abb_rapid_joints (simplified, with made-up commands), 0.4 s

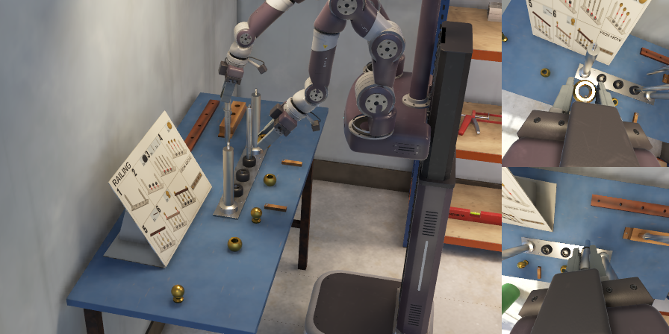R joints -19 33 19 81 0 30 0, 550 -24 254, 26 9 -96, 32 -95 0, 19. L joints 10 -5 37 142 0 -34 0, 365 242 270, 64 11 -76, 17 -99 0, 43. Torso joints 789. Base. Camera -27 2129 1415, 19 -82 -54, -97 -23 1
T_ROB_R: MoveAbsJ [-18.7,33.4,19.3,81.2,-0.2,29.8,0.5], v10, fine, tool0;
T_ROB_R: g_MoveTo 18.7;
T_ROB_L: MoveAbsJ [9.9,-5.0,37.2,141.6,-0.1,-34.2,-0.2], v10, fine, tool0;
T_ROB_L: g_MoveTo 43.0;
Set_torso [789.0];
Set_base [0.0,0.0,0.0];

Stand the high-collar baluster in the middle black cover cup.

T_ROB_R: MoveAbsJ [-28.5,31.4,22.8,86.0,0.7,24.1,-0.7], v300, fine, tool0;
T_ROB_R: g_MoveTo 0.0;
T_ROB_L: MoveAbsJ [9.9,-5.0,37.2,141.6,-0.2,-34.2,-0.1], v10, fine, tool0;
T_ROB_L: g_MoveTo 32.9;
Set_base [0.1,0.0,0.0];
